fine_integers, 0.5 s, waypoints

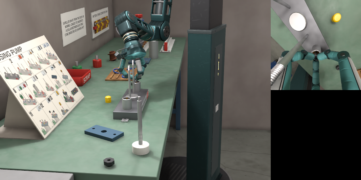R 63 361 81, -4 -5 -100, 75 -66 0, 9, tips 0 -13 135, 11 7 136, -11 6 136. Base. Camera -621 1630 477, 46 -84 -29, -88 -47 -3
6277,36150,8125,28351,12801,-874,946,0,-1313,13540,1129,652,13571,-1119,646,13576,0,0,0

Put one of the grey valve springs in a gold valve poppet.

6268,36035,6893,28355,12808,-883,0,0,-1033,13338,633,154,13166,-611,141,13166,-8,0,2
